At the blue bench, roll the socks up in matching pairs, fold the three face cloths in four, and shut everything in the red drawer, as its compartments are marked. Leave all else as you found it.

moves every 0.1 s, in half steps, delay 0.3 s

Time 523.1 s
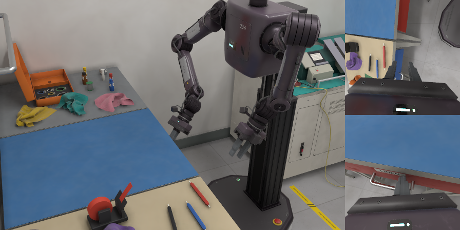C530 R496755626447571454436501577000e514667724 L561714545452587487579549537032e597584522

R522470552508506493540 L502500501500500500525
R512458569509508491540
R507448583508508488540 L502498501500500500537
R499442586509508486540
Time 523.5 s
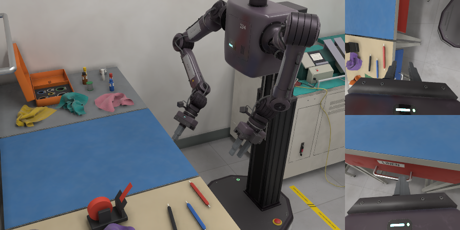C530 R504751633447573457437500578000e515663730 L562714546452587487579549537032e597584522

R495440582510506489540 L501498503499500502521
R492442574510504489534
R488442563509504486533 L503500499500500500513
R486442558509504486500
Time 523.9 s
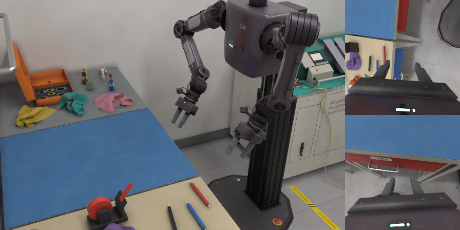C530 R505739651452581465442500581057e518645746 L562714546452587487579550537077e597584522

R487444556508502488517 L502498501500500500514
R490450550508502488500 L502498501
R492460540508504488500
R495478524506502492500
